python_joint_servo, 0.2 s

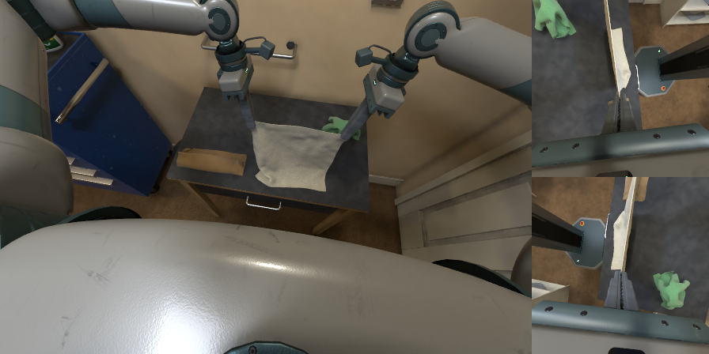R joints 79 46 -79 119 97 -89 -16, 487 -164 1017, -16 20 -97, 99 -1 -16, 2. L joints 95 38 -100 117 102 -73 -13, 489 110 1011, -16 -20 -97, -99 0 17, 2. Torso joints 770. Base. Camera 116 9 1472, 41 6 -91, 15 -99 0
right.servo_j([1.385, 0.796, -1.372, 2.069, 1.698, -1.547, -0.281])
right.gripper.move(0.002)
left.servo_j([1.650, 0.671, -1.739, 2.038, 1.780, -1.280, -0.235])
left.gripper.move(0.002)
torso.move(0.770)
base.move(0.000, 0.000, 0.000)

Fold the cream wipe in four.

right.servo_j([1.417, 0.807, -1.342, 2.116, 1.808, -1.582, -0.225])
right.gripper.move(0.003)
left.servo_j([1.679, 0.698, -1.704, 2.085, 1.886, -1.318, -0.215])
left.gripper.move(0.003)
